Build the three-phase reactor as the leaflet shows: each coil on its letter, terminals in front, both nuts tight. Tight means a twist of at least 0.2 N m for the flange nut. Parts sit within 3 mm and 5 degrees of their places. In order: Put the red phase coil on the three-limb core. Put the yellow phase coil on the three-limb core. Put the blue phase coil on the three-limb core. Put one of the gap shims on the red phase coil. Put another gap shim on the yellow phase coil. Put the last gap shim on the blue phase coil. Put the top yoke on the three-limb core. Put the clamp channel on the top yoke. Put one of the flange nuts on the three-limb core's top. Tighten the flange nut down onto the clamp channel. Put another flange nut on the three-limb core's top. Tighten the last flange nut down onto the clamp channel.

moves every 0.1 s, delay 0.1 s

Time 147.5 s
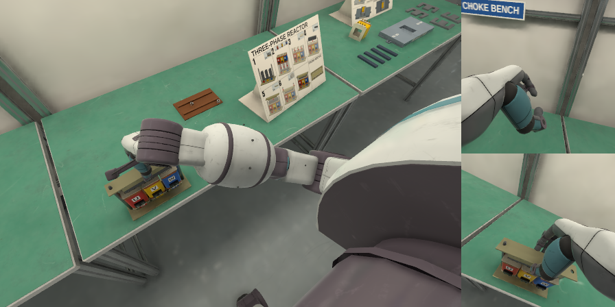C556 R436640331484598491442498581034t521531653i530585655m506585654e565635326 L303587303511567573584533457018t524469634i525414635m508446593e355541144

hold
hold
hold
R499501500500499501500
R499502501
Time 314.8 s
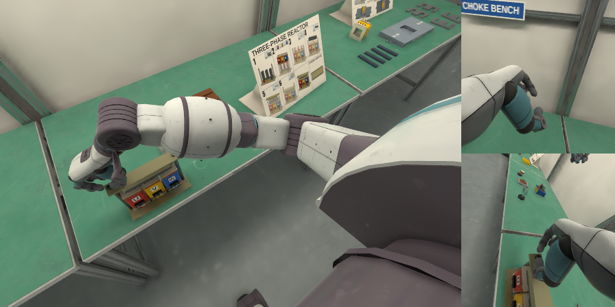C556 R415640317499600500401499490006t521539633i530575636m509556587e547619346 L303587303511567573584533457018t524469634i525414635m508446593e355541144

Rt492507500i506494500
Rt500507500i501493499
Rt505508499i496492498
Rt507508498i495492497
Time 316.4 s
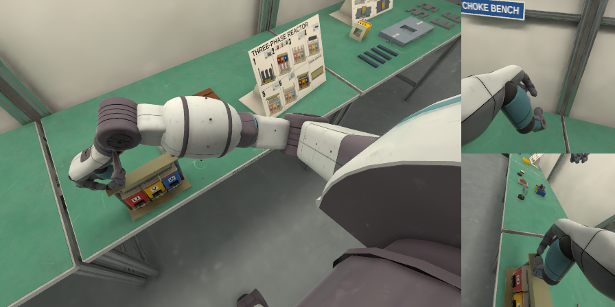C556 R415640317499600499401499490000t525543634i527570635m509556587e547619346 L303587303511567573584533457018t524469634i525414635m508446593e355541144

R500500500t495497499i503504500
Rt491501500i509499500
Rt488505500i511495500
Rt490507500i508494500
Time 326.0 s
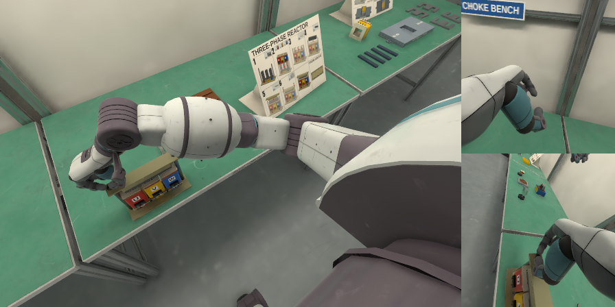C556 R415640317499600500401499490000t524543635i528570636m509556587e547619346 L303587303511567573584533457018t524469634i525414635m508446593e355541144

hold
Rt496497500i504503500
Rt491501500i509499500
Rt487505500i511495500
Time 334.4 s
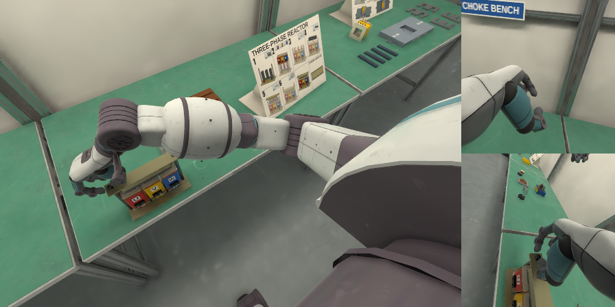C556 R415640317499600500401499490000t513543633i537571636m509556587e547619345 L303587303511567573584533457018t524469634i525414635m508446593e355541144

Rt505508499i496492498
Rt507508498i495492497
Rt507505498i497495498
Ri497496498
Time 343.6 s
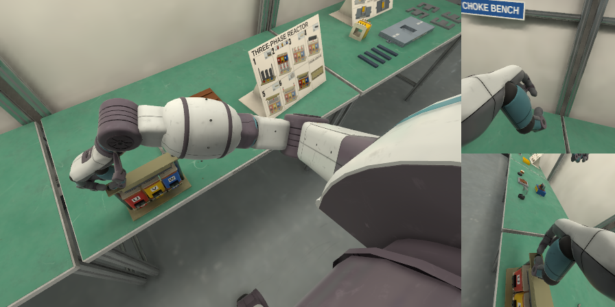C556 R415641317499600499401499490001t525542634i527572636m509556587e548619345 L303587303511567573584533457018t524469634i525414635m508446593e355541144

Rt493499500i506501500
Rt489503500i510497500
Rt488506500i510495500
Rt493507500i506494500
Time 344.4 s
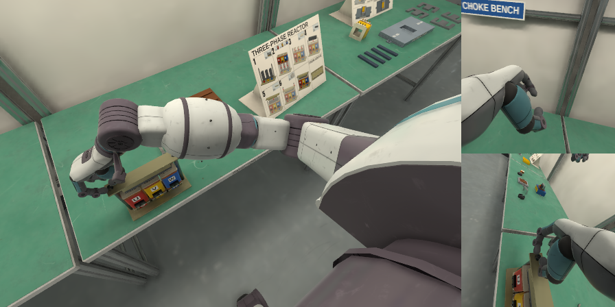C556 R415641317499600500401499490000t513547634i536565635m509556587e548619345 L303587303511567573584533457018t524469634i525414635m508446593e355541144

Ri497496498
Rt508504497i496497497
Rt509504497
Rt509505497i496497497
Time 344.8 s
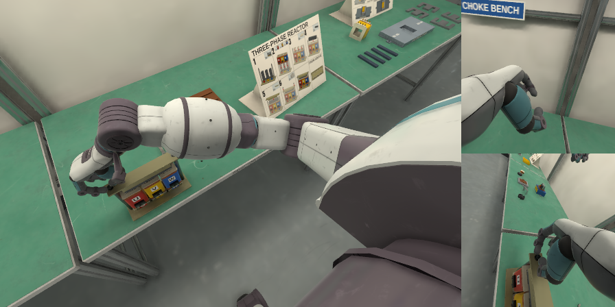C556 R415641317499600500401499490000t515546634i534567636m509556587e548619345 L303587303511567573584533457018t524469634i525414635m508446593e355541144

Rt508506497i496496497
Rt508506497i496496497
hold
Rt506506497
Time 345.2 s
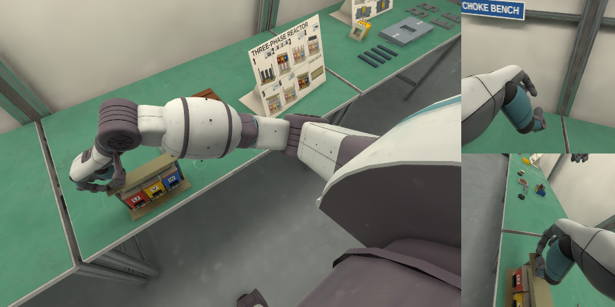C556 R415641317499600500401499490000t521544634i529570636m509556587e547619345 L303587303511567573584533457018t524469634i525414635m508446593e355541144

Rt502498499i499502499
Rt501496499i500505499
Rt500496499i501505499
Rt495497500i504503500
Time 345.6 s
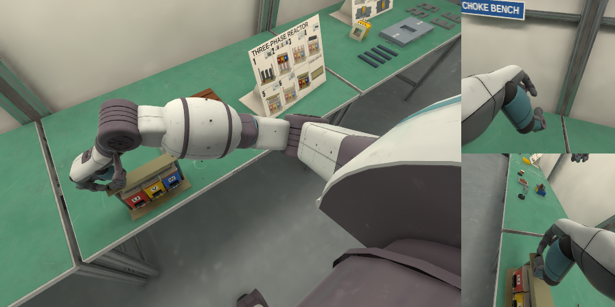C556 R415641317499600499401499490002t523541634i528573635m509556587e548619345 L303587303511567573584533457018t524469634i525414635m508446593e355541144

R500500500t492501500i508498500
Rt489505500i509495500
Rt492507500i506494500
Rt497507500i502494500
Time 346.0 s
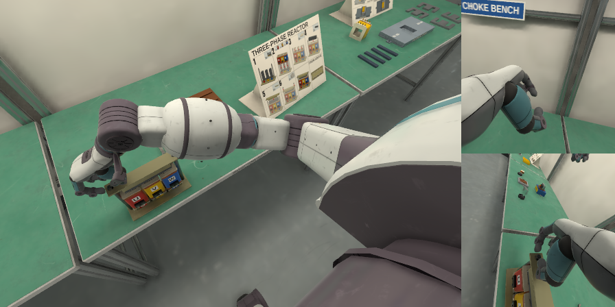C556 R415641317499600500401499490001t514542633i537571635m509556587e548619345 L303587303511567573584533457018t524469634i525414635m508446593e355541144

Rt503507499i497493499
Rt507508498i495492497
Rt508505499
Ri497496498
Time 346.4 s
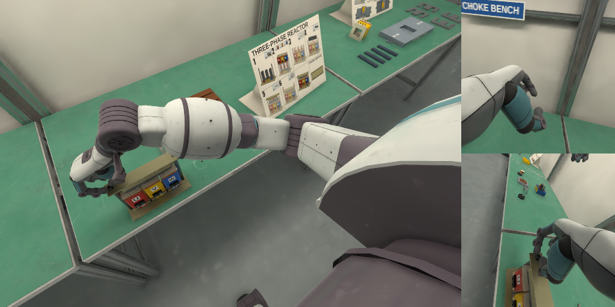C556 R415641317499600500401499490000t513548634i536565635m509556587e548619345 L303587303511567573584533457018t524469634i525414635m508446593e355541144

hold
Rt507505498
Ri497496497
hold
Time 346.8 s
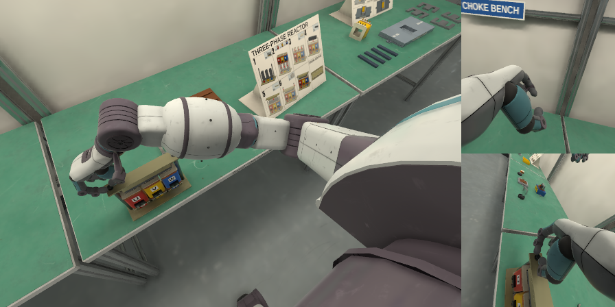C556 R415641318499600500401499490000t514546635i535566636m509556587e547619345 L303587303511567573584533457018t524469634i525414635m508446593e355541144

hold
Rt506505497
Ri498495497
Rt505507496
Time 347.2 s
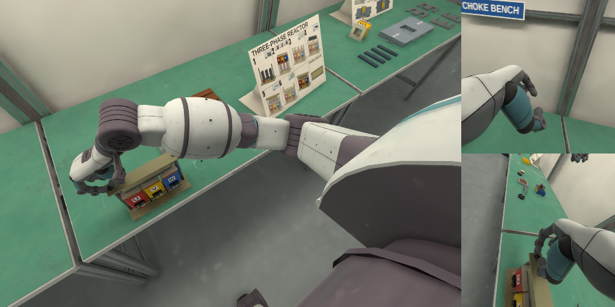C556 R415641318499600500401499490000t516546635i534568636m509556587e547619345 L303587303511567573584533457018t524469634i525414635m508446593e355541144

Rt501503498i500498498
Rt498499499i503503499
Rt497498499i503504499
Rt500496499i501505500
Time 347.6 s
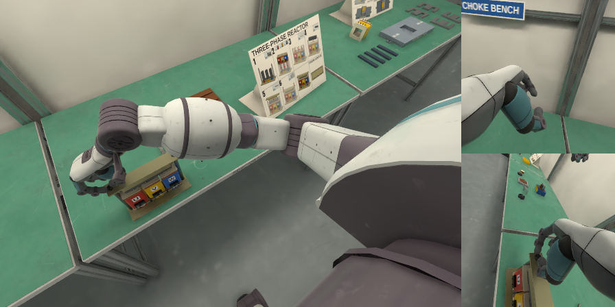C556 R415641317499600499401499490000t515545634i535568635m509556587e548619345 L303587303511567573584533457018t524469634i525414635m508446593e355541144

Rt504495500i496505501
Rt508495500i493504500
Rt508497500i492503500
Rt499501500i501500500m500500501
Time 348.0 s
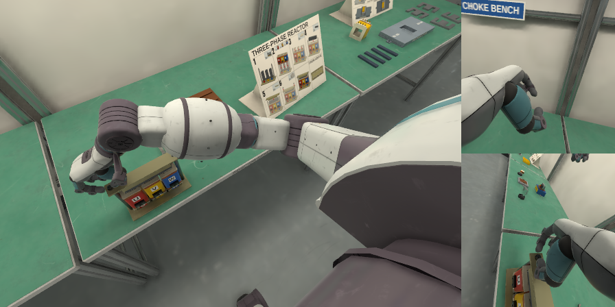C556 R415641317499600500401499490005t520539634i531575635m509556587e548619345 L303587303511567573584533457018t524469634i525414635m508446593e355541144

Rt501501500i499501500m500499505
Rt503500500i498502500m500499506
Rt505503500i496499500
Rt503506500i498495500
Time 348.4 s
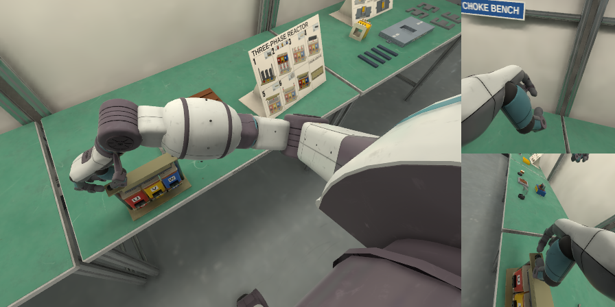C556 R415641317499600500401499490005t523540634i528576635m509555592e548619345 L303587303511567573584533457018t524469634i525414635m508446593e355541144

hold
Rt500500499i500495500
Rt500499499i500495500
Rt500502498i500497498
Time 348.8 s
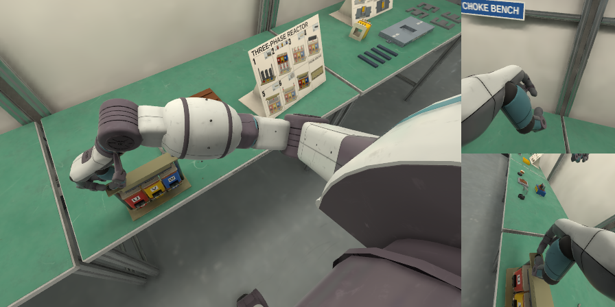C556 R415641317499600500401499490000t524542634i527571636m509555593e547619345 L303587303511567573584533457018t524469634i525414635m508446593e355541144

Rt501506497i501495496m500500496
Rt501510496i501493495
hold
Rt501507497i501495497m500500496
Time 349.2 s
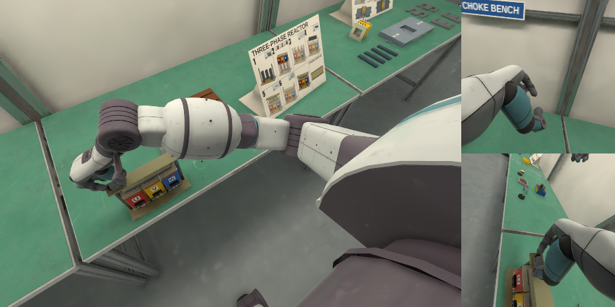C556 R415641317499600500401499490000t524542633i527571636m509555589e548619345 L303587303511567573584533457018t524469634i525414635m508446593e355541144

Rt501505498i501496498m500500496
Rm500500496
Rm500500496
Rt501509496i501492496m500500501
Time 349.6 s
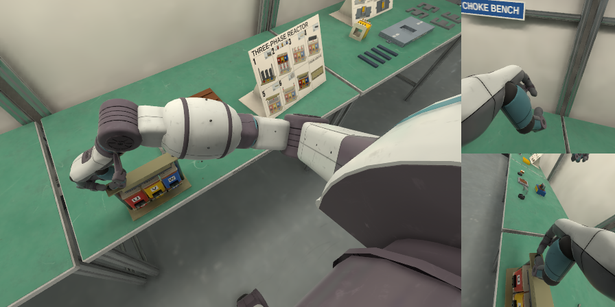C556 R415641317499600500401499490000t524542633i527571636m509555585e548619345 L303587303511567573584533457018t524469634i525414635m508446593e355541144

Rt500500499i500500499m500500504
Rt499495500i500505500m500500505
Rt497496500i503504500m500501504
Rt493498500i507502500m500501504
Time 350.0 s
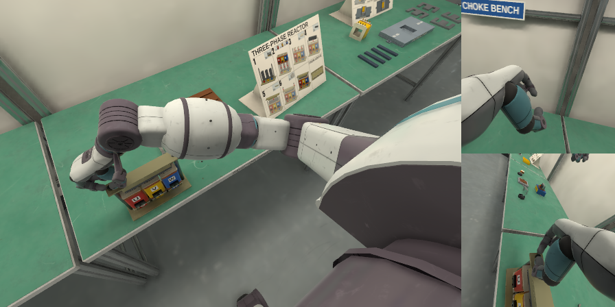C556 R415641317499600500401499490003t524540633i527573635m509555588e548619345 L303587303511567573584533457018t524469634i525414635m508446593e355541144

Rt490502500i510497500
Rt490505500i509495500m500500503
Rt495506500i505495500
Rt501508499i498493498m500500502
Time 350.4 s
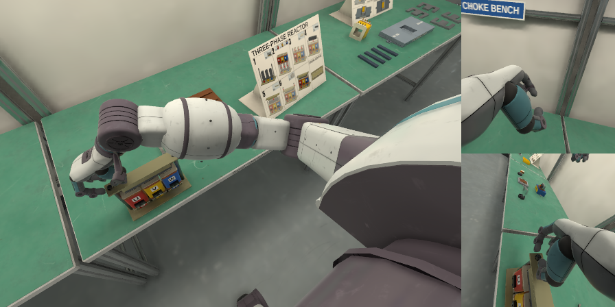C556 R415641317499600500401499490001t513542633i538571636m509556592e548619345 L303587303511567573584533457018t524469634i525414635m508446593e355541144

Rt507510498i494490497
Rt508510497i494490496
Rt508507498i496494497
Rt508507497m500500501
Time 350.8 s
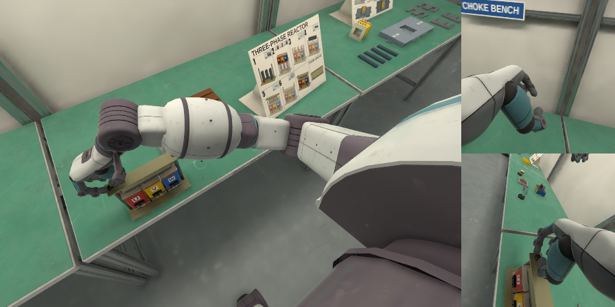C556 R415641317499600500401499490000t514546634i535566636m509556593e547619345 L303587303511567573584533457018t524469634i525414635m508446593e355541144

Rt509507496i496494496
Rt509507496i496494496
Rt509508495i496494495
Rt509508495i496493495
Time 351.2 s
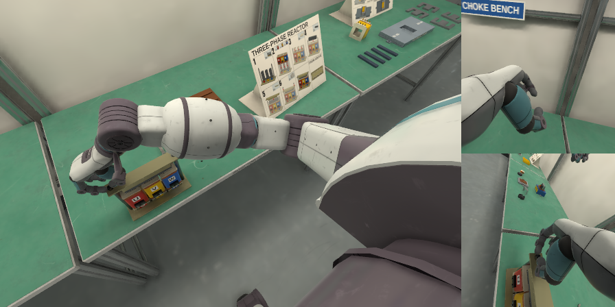C556 R415641317499600500401499490000t519544634i532568636m509556594e547619345 L303587303511567573584533457018t524469634i525414635m508446593e355541144

Ri497493495
Rt507509495
hold
Rt502498499i499503500
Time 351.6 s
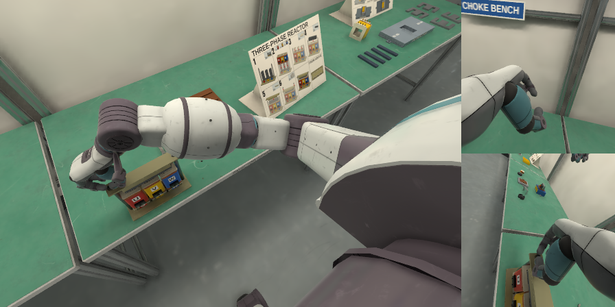C556 R415641317499600500401499490000t524542634i527570636m509556594e547619345 L303587303511567573584533457018t524469634i525414635m508446593e355541144

Rt501495499i499506500
Rt499495499i500506500
Rt494497500i504504500
Rt490501500i509499500
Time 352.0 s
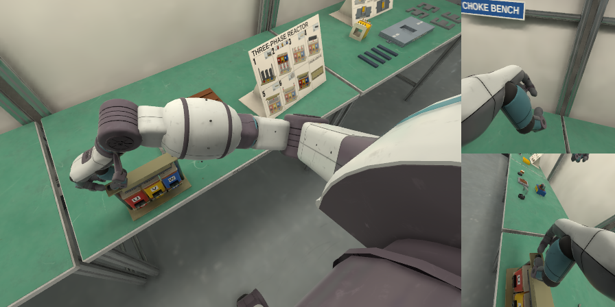C556 R415641317499600499401499490006t524538633i527575636m509556594e548619345 L303587303511567573584533457018t524469634i525414635m508446593e355541144

Rt489505500i511495500
Rt492506500i508494500
Rt499508500i502493499
Rt505510498i496491497m500501501
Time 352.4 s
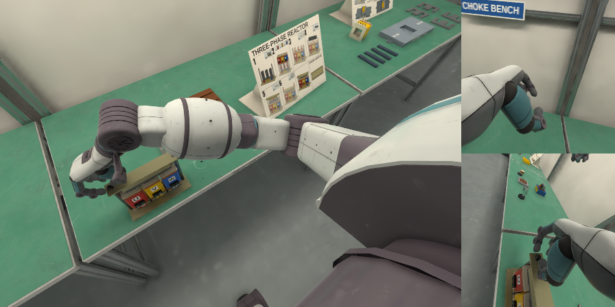C556 R415641317499600500401499490000t513543633i538570636m509556594e548619345 L303587303511567573584533457018t524469634i525414635m508446593e355541144

Rt508511497i494489496
Rt509507498i495493497
hold
hold
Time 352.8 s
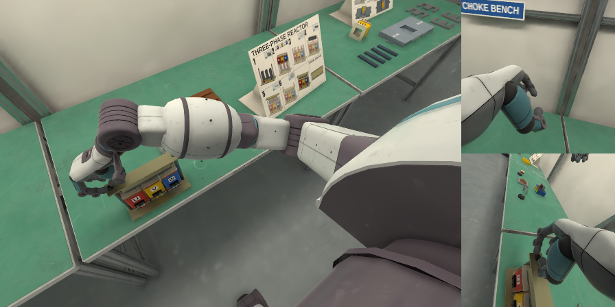C556 R415641317499600500401499490000t515546634i535566635m509556595e547619345 L303587303511567573584533457018t524469634i525414635m508446593e355541144

Rt509507496i496494496
R500502499t509508495i496494495
Rt509508494i495494495
Rt508509494
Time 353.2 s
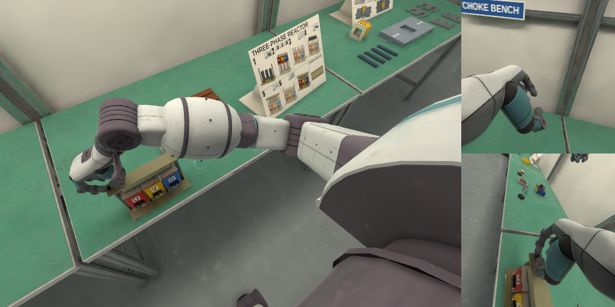C556 R415641318499600499401499490000t520544634i532568636m509556595e547619345 L303587303511567573584533457018t524469634i525414635m508446593e355541144

Rt507509495
Rt507510496i500492496
Rt503499500i499502500
Rt502496499i498506500
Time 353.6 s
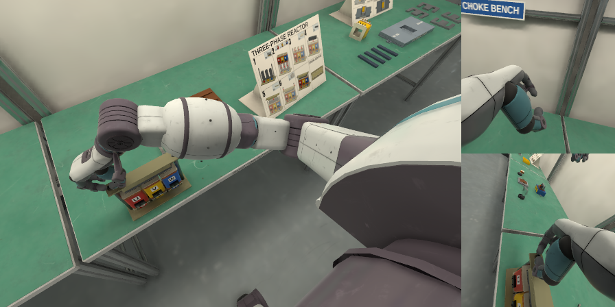C556 R415641317499600499401499490000t524542634i528569636m509556595e547619345 L303587303511567573584533457018t524469634i525414635m508446593e355541144

Rt500495499
Rt496496500i502505500
Rt491500500i507500500
Rt488504500i511496500
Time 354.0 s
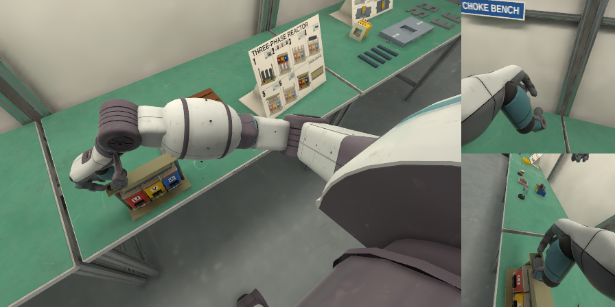C556 R415641317499600500401499490007t523538633i528575636m509556595e548619345 L303587303511567573584533457018t524469634i525414635m508446593e355541144

Rt490506500i510495500
Rt496507499i504494499
Rt503509499i498492498
Rt507510497i494489496
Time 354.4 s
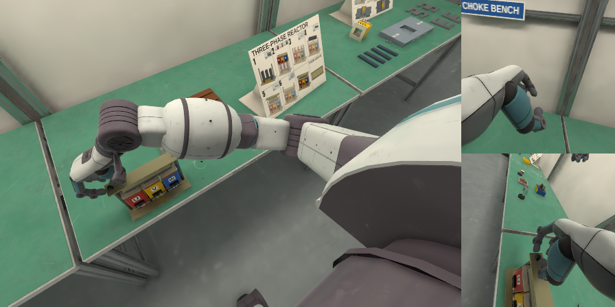C556 R415641317499600500401499490000t513544633i538570635m509556595e548619345 L303587303511567573584533457018t524469634i525414635m508446593e355541144

Rt509508498
Ri496494497
Rt509507497
Rt509507496i495494496
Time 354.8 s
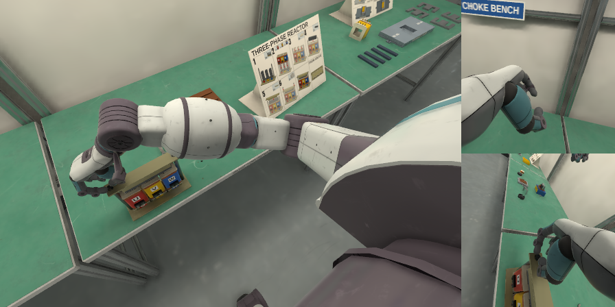C556 R415641318499600500401499490000t515546634i535567636m509556595e547619345 L303587303511567573584533457018t524469634i525414635m508446593e355541144

Rt510507495
Ri496494495
Rt508509495i497493495
Rt507509495
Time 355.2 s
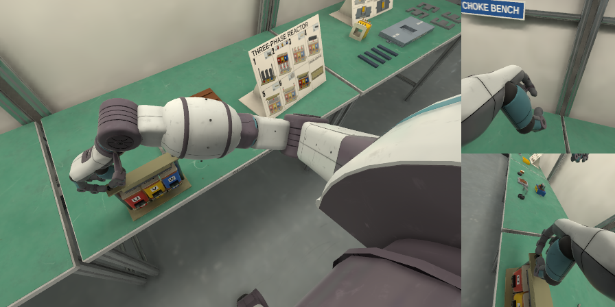C556 R415641318499600499401499490000t521543634i531569636m509556595e547619345 L303587303511567573584533457018t524469634i525414635m508446593e355541144

Rt507509495
Rt503499500i498501500
Rt502497500i498504500
Rt502495499i499506500
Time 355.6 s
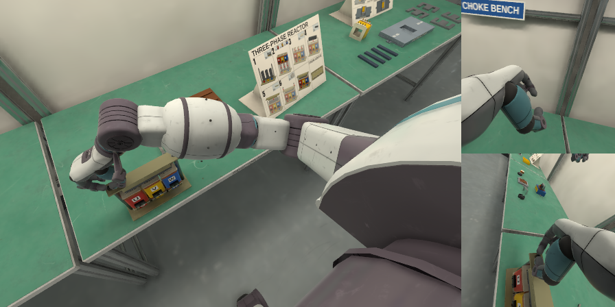C556 R415641317499600499401499490001t524542634i527570636m509556595e547619345 L303587303511567573584533457018t524469634i525414635m508446593e355541144

Rt499496500i501505500
Rt494498500i506502500
Rt489502500i510498500
Rt488505500i510495500
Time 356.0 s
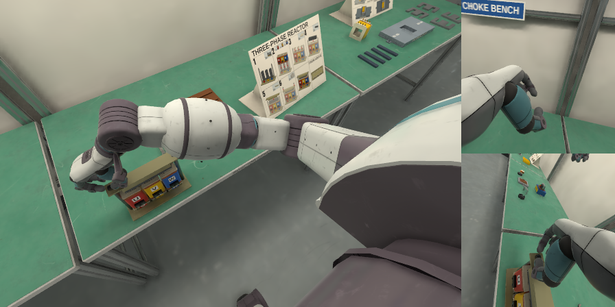C556 R415641317499600500401499490007t522538634i530575636m509556595e548619345 L303587303511567573584533457018t524469634i525414635m508446593e355541144

Rt492506499i506494499
Rt500508499i500493498
Rt506510498i495490497
Rt508511497i494490496
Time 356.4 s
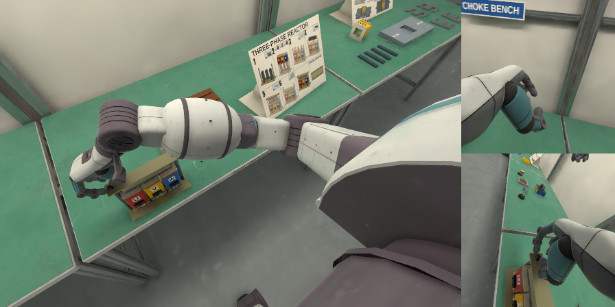C556 R415641317499600500401499490000t513545633i537568635m509556595e548619345 L303587303511567573584533457018t524469634i525414635m508446593e355541144

Rt509507498i496494498
Ri496494497
Rt509507496i496494496
Rt509507496
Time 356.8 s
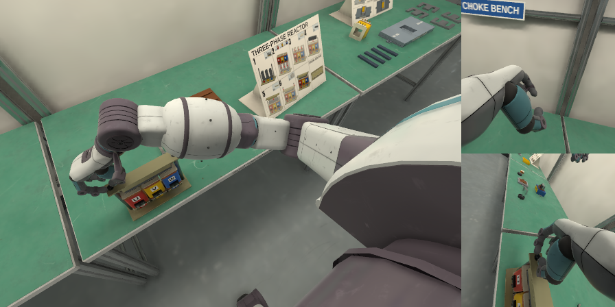C556 R415641318499600500401499490000t516545635i534567636m509556595e547619345 L303587303511567573584533457018t524469634i525414635m508446593e355541144

Rt509508495i496494495
Rt508509495
Rt508509495i497493495
Rt507509495
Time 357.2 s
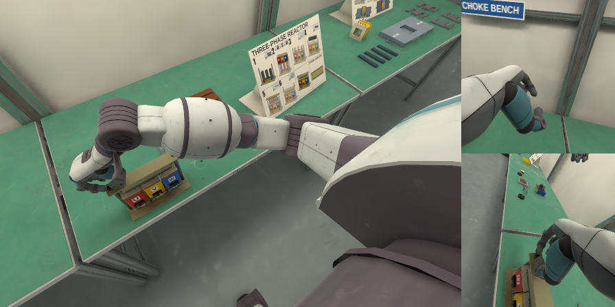C556 R415641318499600499401499490000t522543634i530569636m509556595e547619345 L303587303511567573584533457018t524469634i525414635m508446593e355541144

Ri499492496
Rt502498499i498503500
Rt502495499i499506500
Rt501495499
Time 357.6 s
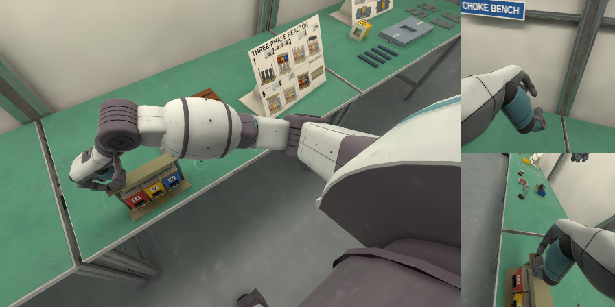C556 R415641317499600499401499490001t525542634i527570636m509556595e547619345 L303587303511567573584533457018t524469634i525414635m508446593e355541144

Rt496497500i504504500
R500500500t490501500i508499500
Rt488504500i511496500
Rt490506500i508494500
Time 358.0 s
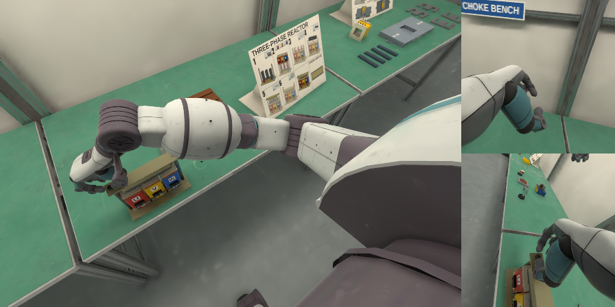C556 R415641317499600500401499490006t519539633i533575636m509556595e548619345 L303587303511567573584533457018t524469634i525414635m508446593e355541144

Rt497507500i503494499
Rt504509498i497491497
Rt508511497i494490496
Rt509508498
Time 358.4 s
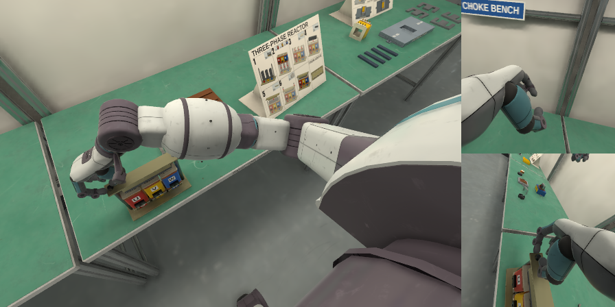C556 R415641318499600500401499490000t514546633i536566634m509556595e548619345 L303587303511567573584533457018t524469634i525414635m508446593e355541144

Ri496494497
Rt509507497
Rt509507496i496494496
Rt509507495i495494495
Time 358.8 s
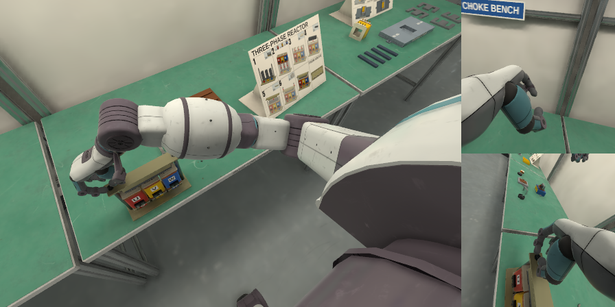C556 R415641318499600500401499490000t516545635i535567636m509556595e548619345 L303587303511567573584533457018t524469634i525414635m508446593e355541144

Rt510508495
Rt510509494i496494495
Rt509509495
Rt508510495
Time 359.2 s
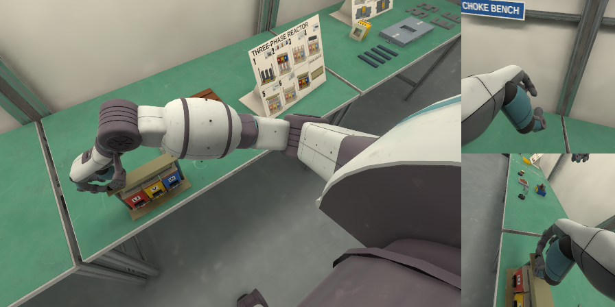C556 R415641317499600500401499489000t522543634i529570636m509556595e547619345 L303587303511567573584533457018t524469634i525414635m508446593e355541144

Rt503499500i498501500
Rt502496500i498504500
Rt502495500i499505500
R500500500t498495500i502505500
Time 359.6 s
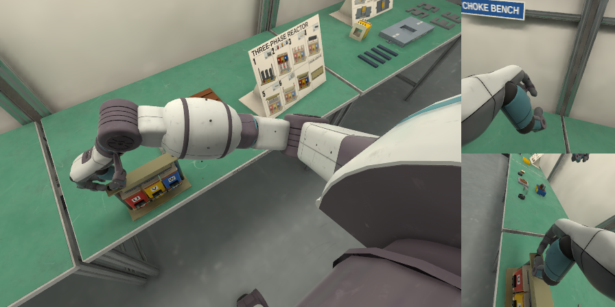C556 R415641317499600499401499489003t525541634i527572636m509556595e548619345 L303587303511567573584533457018t524469634i525414635m508446593e355541144

Rt493499500i507501500
Rt488503500i510497500
Rt489505500i510495500
Rt494506499i505494499
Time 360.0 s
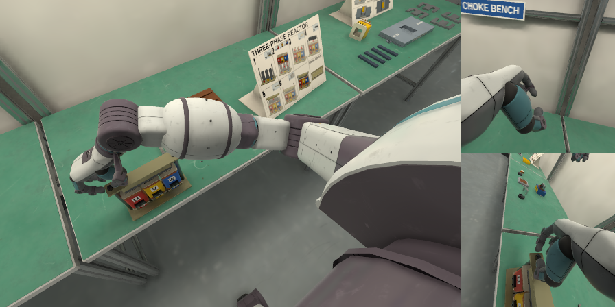C556 R415641317499600500401499490005t516540634i535574636m509556595e548619345 L303587303511567573584533457018t524469634i525414635m508446593e355541144

Rt502508499i499492498
Rt506511497i494490496
Rt508511497i494490496
Rt508507498i496494497
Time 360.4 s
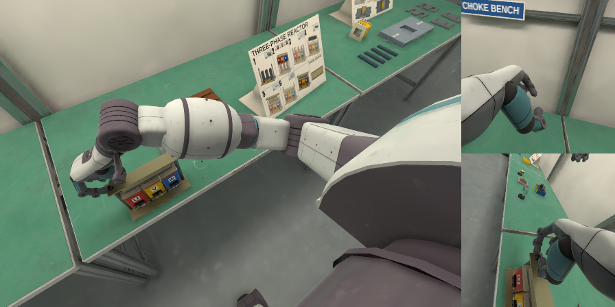C556 R415641317499600499401499490000t514546634i536566635m509556595e548619345 L303587303511567573584533457018t524469634i525414635m508446593e355541144

Rt508507497
hold
Rt506507496i496494495
Rt506507496
